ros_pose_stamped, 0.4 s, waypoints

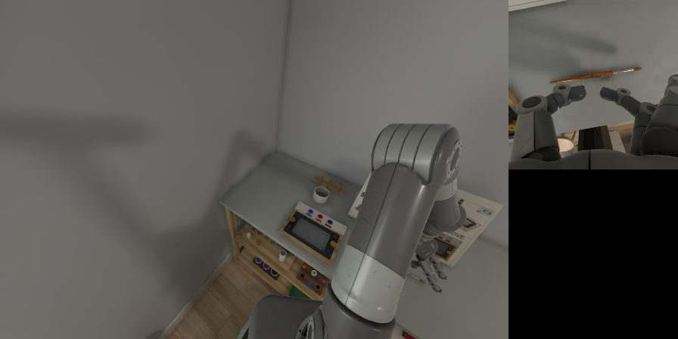R 378 -366 66, -5 -6 -100, -68 -73 8, 22, tips 0 -24 158, 30 124 157, 0 21 160, -30 123 158. Base. Camera 23 166 807, 73 9 -68, 12 -99 0
pose: {position: {x: 0.3781, y: -0.3658, z: 0.0659}, orientation: {x: 0.931, y: -0.363, z: -0.015, w: 0.037}}
gripper: {position: 0.0222}
thumb: {thumb_x: 0.0000, thumb_y: -0.0241, thumb_z: 0.1577}
index: {index_x: 0.0303, index_y: 0.1245, index_z: 0.1571}
middle: {middle_x: 0.0000, middle_y: 0.0214, middle_z: 0.1601}
ring: {ring_x: -0.0303, ring_y: 0.1233, ring_z: 0.1583}
base: {forward: 0.0000, left: 0.0000, turn_left: 0.000}

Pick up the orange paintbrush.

pose: {position: {x: 0.3814, y: -0.3609, z: 0.0665}, orientation: {x: 0.997, y: -0.061, z: -0.004, w: 0.041}}
gripper: {position: 0.0220}
thumb: {thumb_x: 0.0000, thumb_y: -0.0246, thumb_z: 0.1577}
index: {index_x: 0.0303, index_y: 0.1247, index_z: 0.1568}
middle: {middle_x: 0.0000, middle_y: 0.0208, middle_z: 0.1600}
ring: {ring_x: -0.0303, ring_y: 0.1253, ring_z: 0.1564}
base: {forward: 0.0000, left: 0.0000, turn_left: 0.001}
